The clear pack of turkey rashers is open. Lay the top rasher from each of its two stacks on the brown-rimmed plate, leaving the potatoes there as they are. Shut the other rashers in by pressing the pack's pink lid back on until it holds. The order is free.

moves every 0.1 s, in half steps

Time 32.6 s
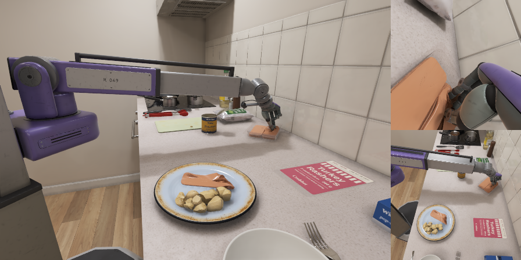C518 R591574481533593483545500589008t514529623i524557622m507549623r491531578l482533570e541523457

Ri499494498
Rt501509498i499497499m499497499
Rt502515496i499495499m499494498r500499496l501499498
Rt503520494i498493498m499492496l502499496
Rt502517494m499493496r500499496
Rt502517494i498492498m498492496r500499496l502499496
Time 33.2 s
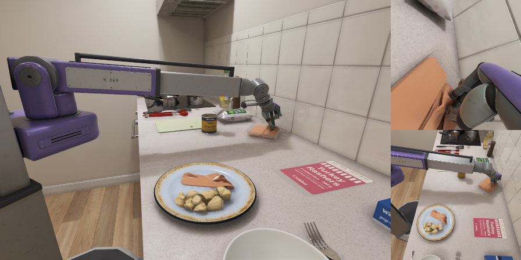C518 R591574481533593483545500589000t515535622i523552620m508548623r492530575l483531566e541523457

Rr500499496l501499496
Rr500499496l501499496
Rr500499496l501500496
Ri500496498r500499496l501500496
Rr500499496
Rr500499496l500500498
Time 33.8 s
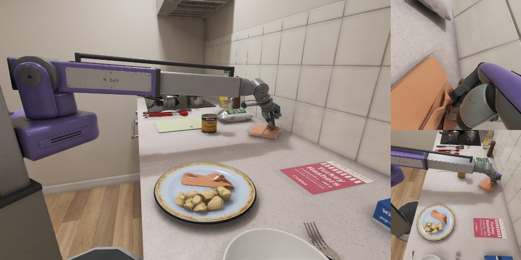C518 R591574481533593483545500589000t515535622i523551620m508548623r492529569l484530560e541523457

Rt502517494i499496499r500500496l500500498
Rl500501499
Rr500500497
Rt502518493r500500497
Ri499496498
Rr500501498
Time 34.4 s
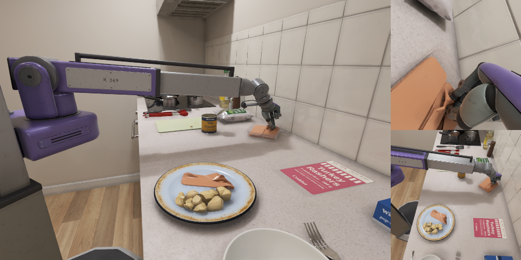C518 R591574481533593483545500589000t515536622i523550620m508548624r492528564l483531557e541523457

hold
hold
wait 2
R497488500
R497472500
R500452500
